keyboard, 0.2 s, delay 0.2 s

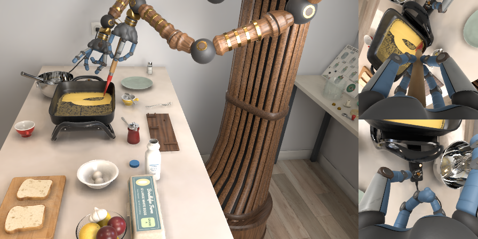R -447 706 1770, -27 88 -38, -81 0 58, 55, tips 0 -37 179, 141 0 160, 0 38 178, 26 0 113. L -277 561 1602, -36 93 -5, -9 2 100, 20, tips 0 20 178, 20 1 179, 0 -19 178, -19 0 178. Base. Camera 844, 4 49 87, 100 -8 0

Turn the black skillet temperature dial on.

R> x1 L> x15 ring -1 0 1
